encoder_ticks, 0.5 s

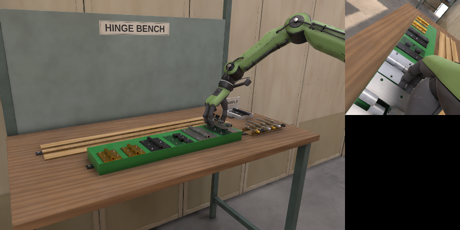R joints -48 127 80 32 103, 527 -443 76, -7 -1 -100, 86 50 -7, 49, tips 15 14 124, 24 79 125, 6 79 125, -10 43 56. Torso joints 652. Base. Camera 743 630 431, -3 -96 -29, -100 2 2
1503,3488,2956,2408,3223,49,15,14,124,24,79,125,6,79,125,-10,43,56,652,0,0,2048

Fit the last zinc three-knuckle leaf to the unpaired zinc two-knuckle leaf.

1504,3483,2969,2390,3215,35,16,29,122,24,72,124,6,71,124,-10,43,56,652,0,0,2048
